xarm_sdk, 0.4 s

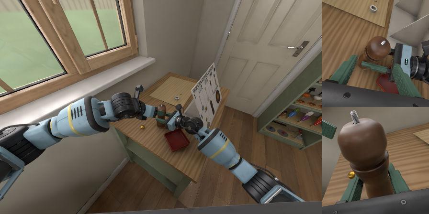R 606 -20 80, 59 74 -33, 78 -62 0, 46. L 563 10 170, 52 -50 -70, -53 -82 19, 71. Base. Camera 182 -4 566, 72 -3 -69, -4 -100 0
right.set_servo_cartesian([605.6, -19.9, 80.3, -179.3, -70.6, 50.7])
right.set_gripper_position(355)
left.set_servo_cartesian([563.2, 9.7, 170.4, 164.8, -43.8, -22.3])
left.set_gripper_position(549)
base.move(0.0, 0.0, 0.0)

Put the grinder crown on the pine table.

right.set_servo_cartesian([605.7, -19.6, 80.3, -179.0, -70.5, 50.4])
right.set_gripper_position(280)
left.set_servo_cartesian([575.0, -0.4, 182.2, 180.3, -51.0, -44.3])
base.move(-0.1, -0.2, 0.0)
